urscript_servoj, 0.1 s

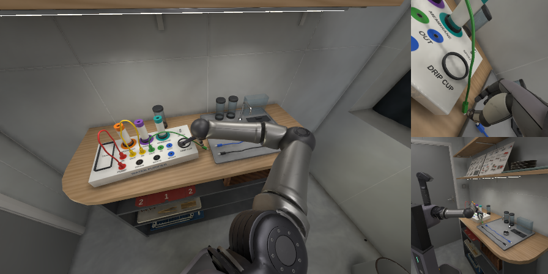R joints 113 82 64 119 -127 -80 69, 459 -351 921, -9 -14 -99, 85 -53 -1, 10, tips 13 24 104, 13 55 105, 5 37 62, -8 34 56. Torso joints 735. Base. Head -43 45. Camera 110 -58 1411, 52 -48 -70, -68 -74 0
servoj([1.9654, 1.4355, 1.1172, 2.0745, -2.2129, -1.4036, 1.2097])
rq_move(225)
set_thumb([0.013, 0.024, 0.104])
set_index([0.013, 0.055, 0.105])
set_middle([0.005, 0.037, 0.062])
set_ring([-0.008, 0.034, 0.056])
set_torso([0.735])
set_base([0.000, 0.000, 0.0000])
set_head([-0.7424, 0.7799])

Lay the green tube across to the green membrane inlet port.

servoj([1.9480, 1.4016, 1.1158, 2.0406, -2.2136, -1.4240, 1.2737])
rq_move(224)
set_index([0.012, 0.055, 0.106])
